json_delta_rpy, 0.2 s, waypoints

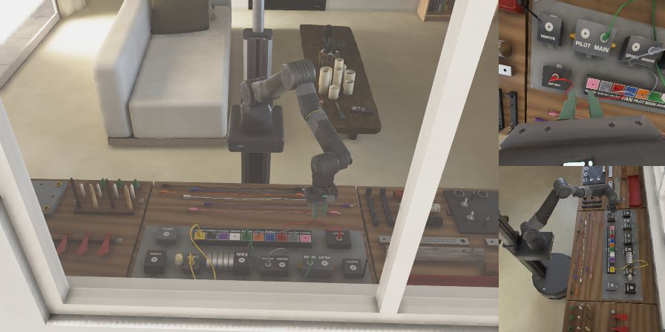R 704 238 170, 4 2 -100, 29 -96 0, 22. Base. Camera 1991 12 1422, -78 -2 -63, -3 100 0

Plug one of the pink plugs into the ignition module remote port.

{"arm": {"position": {"x": 7.8, "y": -20.0, "z": -12.1}, "rotation": {"roll": -1.9, "pitch": 5.1, "yaw": 7.4}}}
